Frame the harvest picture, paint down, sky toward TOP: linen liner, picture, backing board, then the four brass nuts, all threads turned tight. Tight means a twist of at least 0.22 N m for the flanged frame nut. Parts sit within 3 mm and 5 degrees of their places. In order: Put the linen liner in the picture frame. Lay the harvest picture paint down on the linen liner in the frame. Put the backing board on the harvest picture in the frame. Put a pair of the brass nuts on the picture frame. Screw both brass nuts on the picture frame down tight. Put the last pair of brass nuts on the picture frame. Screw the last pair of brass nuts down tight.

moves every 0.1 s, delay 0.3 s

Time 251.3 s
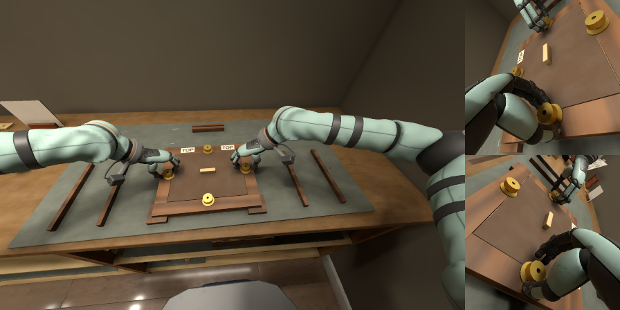C549 R510601325500600500401500511036t513515604i521564605m505564605e599550292 L448602317498600499424498435030t513481604i520438605m505439605e377535258

L500497500501445500500
L501498500501445501500e538491538
L501498500500445501500
L500498500501454501500
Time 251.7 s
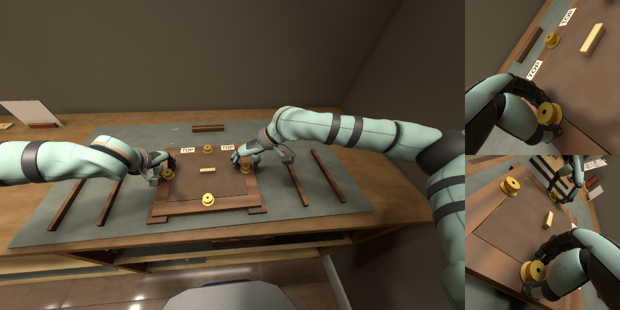C549 R510601325500600500401500511036t513515604i521564605m505564605e599550292 L448601317501600499501499400032t513483604i520438605m505438605e384535267

L500499499501471502500
L500498499500485502500
L499498499
hold
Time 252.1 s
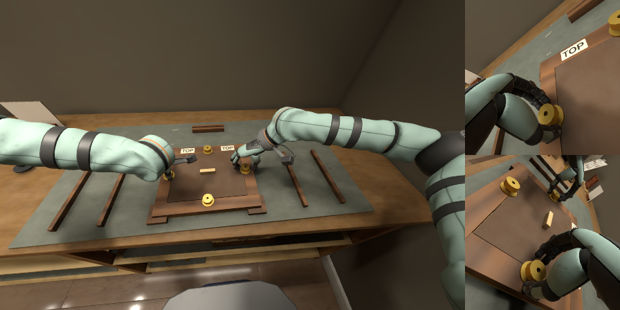C548 R510602325500600500401500511036t513515604i521564605m505564605e598550292 L448602318501600501566500425032t513483604i520438605m505438605e398529279

hold
hold
hold
hold
